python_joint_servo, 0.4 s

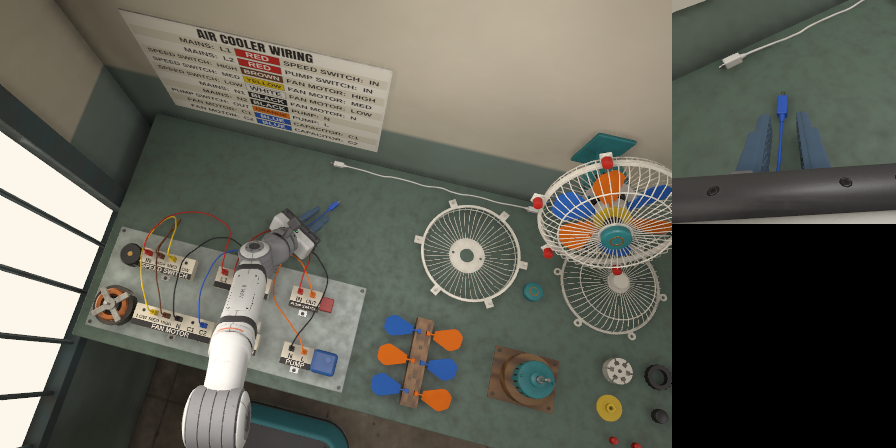R joints -10 35 97 -93 34 -61, 774 6 43, 73 -43 -53, -51 -86 -1, 22. Torso joints 353. Base. Camera 436 -116 1255, 26 6 -96, 24 -97 0
arm.servo_j([-0.183, 0.609, 1.692, -1.630, 0.593, -1.058])
arm.gripper.move(0.022)
torso.move(0.353)
base.move(0.000, 0.000, 0.000)

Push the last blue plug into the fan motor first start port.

arm.servo_j([-0.171, 0.681, 1.587, -1.552, 0.629, -1.114])
